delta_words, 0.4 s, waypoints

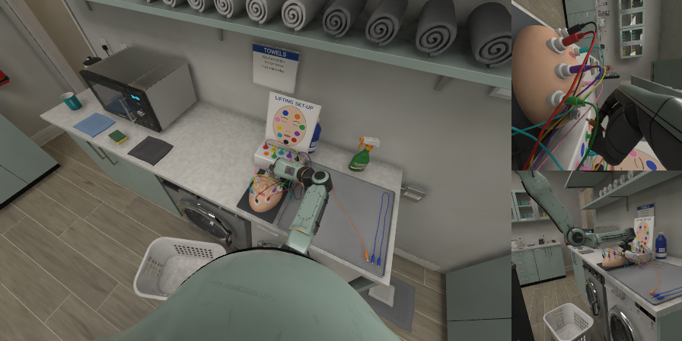R 119 789 622, -2 65 76, -97 -21 15, 0, tips 22 44 128, 25 67 131, 8 54 76, -14 52 67. Base. Camera 912, 0 80 61, 100 0 0

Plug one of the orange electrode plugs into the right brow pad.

R left 4 down 12 near 4 tipaway 0t505519490i504480486m500500502r500500500 B500500500
